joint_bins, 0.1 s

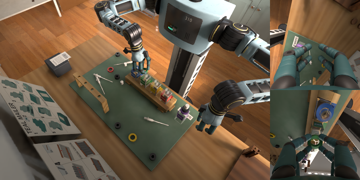R joints 71 42 -74 128 -94 83 68, 333 -35 970, -7 31 -95, -97 -26 -2, 17, tips 19 -16 130, 19 17 130, -19 17 130, -19 -17 130. L joints 100 82 -91 114 -85 97 58, 407 365 1025, 0 0 -100, 91 42 0, 16, tips 19 17 131, 19 -16 131, -19 -16 131, -19 17 131. Torso joints 705. Base. Camera 793 360 1659, -40 -40 -83, -71 70 1

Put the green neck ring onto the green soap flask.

128 128 128 128 128 128 128 6 128 128 128 128 128 128 128 128 128 128 128 128 128 128 128 128 128 128 128 37 128 128 128 128 128 128 128 128 128 128 128 128 128 128 128 128
